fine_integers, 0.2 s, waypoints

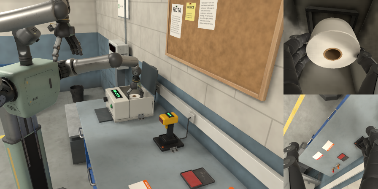R 361 -13 618, 0 0 -100, 0 100 0, 126, tips 0 -75 145, 23 74 147, 0 74 147, -23 74 147. L 381 681 126, -12 12 -99, -71 -71 0, 92, tips 0 59 145, 23 -44 147, 0 -50 146, -23 -47 146. Camera 1097 -806 858, -37 84 -40, 91 41 1
36068,-1338,61756,13,-31389,36,12610,0,-7531,14509,2303,7363,14674,0,7363,14674,-2303,7363,14674,38139,68126,12616,-28383,11720,2374,9193,0,5938,14451,2303,-4443,14664,0,-5025,14638,-2303,-4657,14650

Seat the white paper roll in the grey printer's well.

36036,-1373,61764,13,-31401,23,12610,0,-7528,14510,2303,7360,14675,0,7360,14675,-2303,7360,14675,38111,68069,12299,-28384,11700,2363,7751,0,2651,14351,2303,-2832,14465,0,-3117,14538,-2303,-2628,14440
